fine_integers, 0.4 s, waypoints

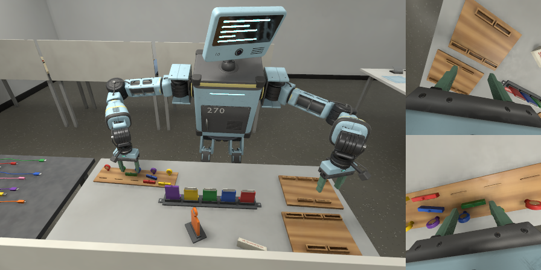R 356 -477 51, 1 0 -100, -1 -100 0, 70. L 542 394 195, 0 0 -100, 29 -96 0, 70. Base. Camera 1160 -48 816, -83 -6 -55, -7 100 1
35558,-47728,5090,-31399,194,-98,6993,54212,39381,19548,31055,4637,27,7020,0,0,0

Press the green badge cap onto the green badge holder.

35600,-47705,2053,-31396,202,-89,6993,54226,39374,19523,31053,4646,0,7020,-3,-8,0
